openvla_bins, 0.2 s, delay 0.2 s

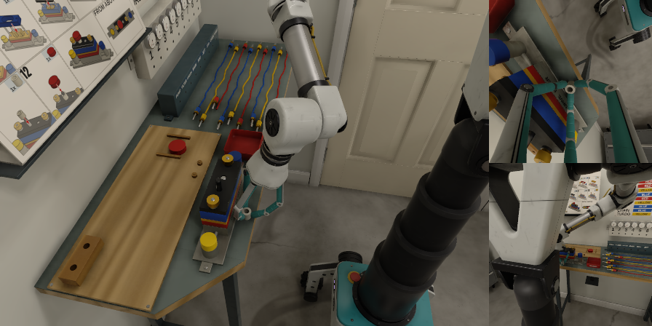R 6 112 799, -25 63 74, 30 77 -56, 17, tips 0 -14 200, 13 8 200, -13 8 200. Base. Camera 663, -3 -69 -72

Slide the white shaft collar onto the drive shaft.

127 110 109 128 130 127 1 128 127 129 128 128 128 128 128 128 128 128 128
